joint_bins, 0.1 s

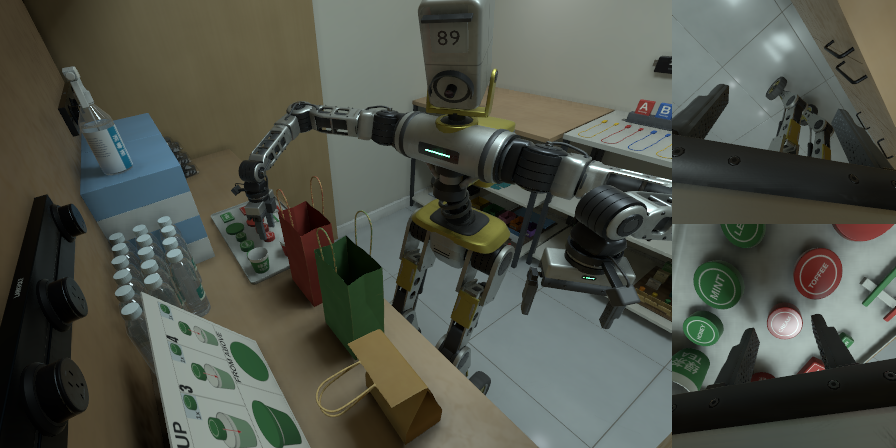R joints 102 69 -114 95 -87 77 -100, 434 -396 943, 0 0 -100, -82 -57 0, 56. L joints 105 95 -86 125 -80 106 -119, 291 395 1072, 0 0 -100, 50 -87 0, 110. Torso joints 446. Base. Camera 818 458 1574, -50 -65 -57, -74 66 -9

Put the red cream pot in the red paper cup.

127 127 128 127 128 127 128 131 128 128 128 128 128 128 128 255 128 128 128 128
